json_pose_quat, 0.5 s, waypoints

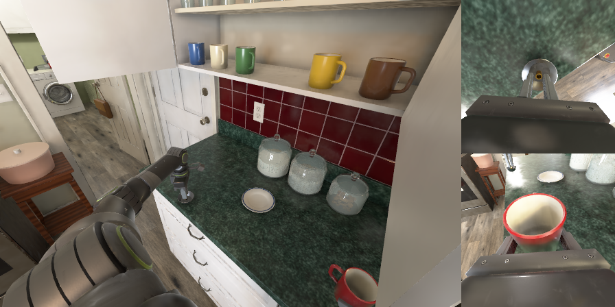R 502 -16 85, 16 88 -45, 98 -18 0, 75. L 444 647 35, 1 -1 -100, -71 -70 -1, 19. Camera 121 64 678, 61 57 -56, 68 -73 0
{"right": {"position": [0.502, -0.016, 0.085], "rotation": [0.336, -0.654, -0.546, -0.402], "gripper": 0.075}, "left": {"position": [0.444, 0.647, 0.035], "rotation": [0.000, -0.923, 0.386, -0.008], "gripper": 0.019}}

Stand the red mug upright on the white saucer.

{"right": {"position": [0.502, -0.017, 0.086], "rotation": [0.337, -0.654, -0.545, -0.402], "gripper": 0.065}, "left": {"position": [0.462, 0.586, 0.079], "rotation": [-0.047, -0.899, 0.434, -0.045]}}
